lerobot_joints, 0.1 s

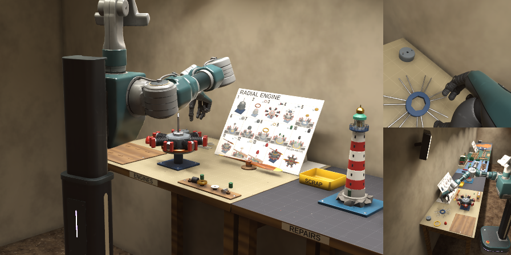R joints 99 7 -107 61 -104 55 -110, 716 85 942, -1 16 -99, 100 -6 -2, 45, tips 15 16 125, 24 77 125, 6 77 125, -10 40 66, -22 39 59. Torso joints 639. Base. Camera -1358 -1100 1433, 84 49 -22, 50 -86 0
{"j1.pos": 98.9, "j2.pos": 7.2, "j3.pos": -107.5, "j4.pos": 61.3, "j5.pos": -104.2, "j6.pos": 55.1, "j7.pos": -110.1, "grip.pos": 47, "thumb_x.pos": 15.0, "thumb_y.pos": 16.4, "thumb_z.pos": 124.5, "index_x.pos": 23.5, "index_y.pos": 76.8, "index_z.pos": 125.3, "middle_x.pos": 6.0, "middle_y.pos": 76.9, "middle_z.pos": 125.0, "ring_x.pos": -9.9, "ring_y.pos": 40.3, "ring_z.pos": 66.1, "little_x.pos": -21.7, "little_y.pos": 39.5, "little_z.pos": 59.3, "t1.pos": 638.6, "forward.pos": 0.0, "left.pos": 0.0, "turn_left.pos": 0.0}

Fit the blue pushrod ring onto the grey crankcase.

{"j1.pos": 93.9, "j2.pos": -1.0, "j3.pos": -108.4, "j4.pos": 48.1, "j5.pos": -105.5, "j6.pos": 53.0, "j7.pos": -109.6, "grip.pos": 47, "thumb_x.pos": 15.0, "thumb_y.pos": 16.5, "thumb_z.pos": 124.5, "index_x.pos": 24.1, "index_y.pos": 76.8, "index_z.pos": 125.3, "middle_x.pos": 6.0, "middle_y.pos": 77.6, "middle_z.pos": 125.0, "ring_x.pos": -10.0, "ring_y.pos": 39.9, "ring_z.pos": 65.7, "little_x.pos": -21.4, "little_y.pos": 39.4, "little_z.pos": 58.9, "t1.pos": 638.6, "forward.pos": 0.0, "left.pos": 0.1, "turn_left.pos": 0.0}
